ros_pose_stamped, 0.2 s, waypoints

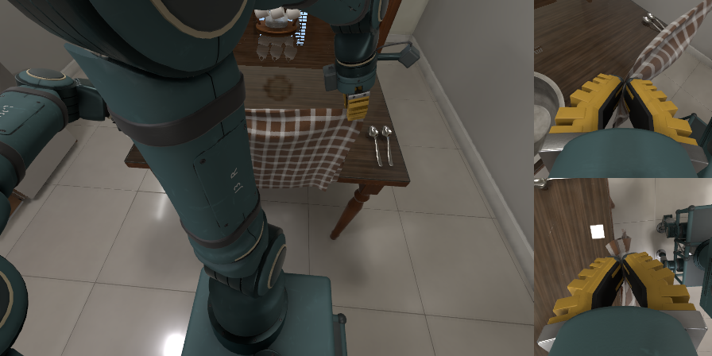R -135 -482 1081, -28 -2 -96, -6 100 0, 0. L 251 -459 1081, -69 -55 -47, -62 78 0, 1. Head -85 56. Camera 16 -71 1406, 5 -56 -83, -100 -9 0
right_pose: {position: {x: -0.1353, y: -0.4815, z: 1.0808}, orientation: {x: 0.032, y: -0.990, z: 0.005, w: 0.140}}
right_gripper: {position: 0.0003}
left_pose: {position: {x: 0.2512, y: -0.4588, z: 1.0811}, orientation: {x: 0.284, y: -0.809, z: 0.168, w: 0.486}}
left_gripper: {position: 0.0012}
head: {pan: -1.485, tilt: 0.978}

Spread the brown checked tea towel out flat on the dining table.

right_pose: {position: {x: -0.1353, y: -0.4815, z: 1.0809}, orientation: {x: 0.032, y: -0.990, z: 0.005, w: 0.140}}
right_gripper: {position: 0.0000}
left_pose: {position: {x: 0.2513, y: -0.4587, z: 1.0812}, orientation: {x: 0.284, y: -0.809, z: 0.169, w: 0.486}}
head: {pan: -1.482, tilt: 0.976}
